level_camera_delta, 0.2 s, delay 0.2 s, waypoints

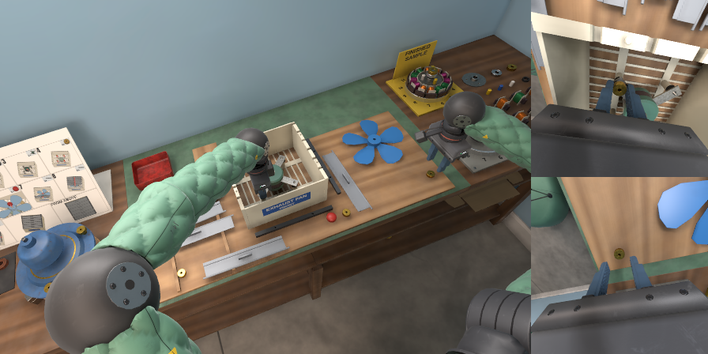R 417 797 582, 0 100 0, -34 0 94, 37. L -105 800 523, 0 100 0, -28 0 96, 23. Base. Camera 879, -9 81 58, 99 11 0

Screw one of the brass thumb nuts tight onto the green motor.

R500500500500500500500 L500500500500601499491 B500500500
